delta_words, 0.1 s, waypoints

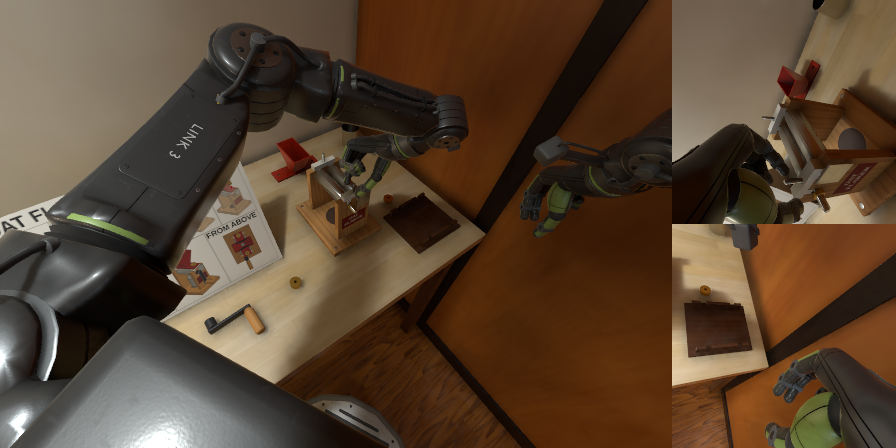R 345 399 316, -3 98 -18, 18 18 97, 28, tips 15 25 124, 24 68 125, 7 69 125, -10 40 66, -21 39 59. L 37 438 445, -45 85 -29, 53 -1 -85, 15, tips 15 -25 125, 15 -68 125, 6 -44 76, -10 -40 66, -21 -39 59. Base. Head 25 52. Camera 1421, 0 79 61, 100 0 0

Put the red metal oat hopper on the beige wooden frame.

R right 0 open 1t500499500i500500500m500500500r500500499l501500499 L right 1 up 15 near 3 tipaway 0 open 1t500500500i500500501m500500500r500500500l500500500 B500500499 E497500
